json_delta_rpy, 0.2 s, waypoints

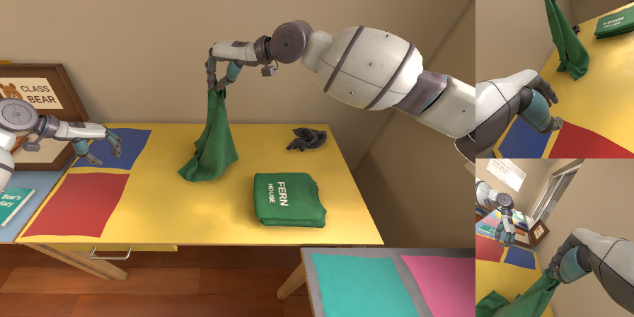R 781 71 1122, 21 43 -88, 38 79 47, 0, tips 19 48 154, 29 65 155, 6 65 154. L 672 461 908, 0 0 -100, -70 71 0, 36, tips 22 -30 153, 30 -86 155, 6 -86 154. Base. Head 0 48. Camera 203 0 1422, 67 0 -74, 0 -100 0

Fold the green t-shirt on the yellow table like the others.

{"right": {"position": {"x": 10.1, "y": -50.0, "z": -40.0}, "rotation": {"roll": -4.5, "pitch": 2.1, "yaw": -2.7}, "thumb": {"thumb_x": 7.0, "thumb_y": 36.2, "thumb_z": -16.6}, "index": {"index_x": -0.1, "index_y": -24.8, "index_z": -11.9}, "middle": {"middle_x": 0.8, "middle_y": -10.7, "middle_z": -5.4}}, "left": {"position": {"x": 0.4, "y": 0.1, "z": -0.3}, "rotation": {"roll": 0.0, "pitch": -0.2, "yaw": -0.2}, "thumb": {"thumb_x": -0.1, "thumb_y": 0.3, "thumb_z": -0.4}, "index": {"index_x": 0.1, "index_y": 0.2, "index_z": -0.5}, "middle": {"middle_x": 0.0, "middle_y": 0.2, "middle_z": -0.1}}, "head": {"pan": 0.1, "tilt": 0.0}}
